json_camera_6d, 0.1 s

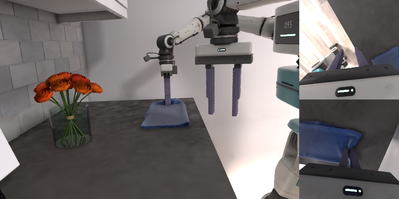R 81 10 1055, 5 99 16, 8 -16 98, 9. L 187 26 609, 6 97 23, -89 -5 45, 46. Camera 276, -6 -97 -23
{"right": {"position": [0.081, 0.010, 1.055], "rotation": [-0.995, 0.035, 0.090, 0.083, -0.163, 0.983], "gripper": 0.009}, "left": {"position": [0.187, 0.026, 0.609], "rotation": [-0.448, 0.232, -0.864, -0.892, -0.050, 0.449], "gripper": 0.046}}

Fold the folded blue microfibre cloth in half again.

{"right": {"position": [0.078, -0.016, 1.033], "rotation": [-0.995, 0.037, 0.089, 0.082, -0.165, 0.983], "gripper": 0.005}, "left": {"position": [0.187, 0.026, 0.609], "rotation": [-0.447, 0.232, -0.864, -0.892, -0.050, 0.449], "gripper": 0.046}}
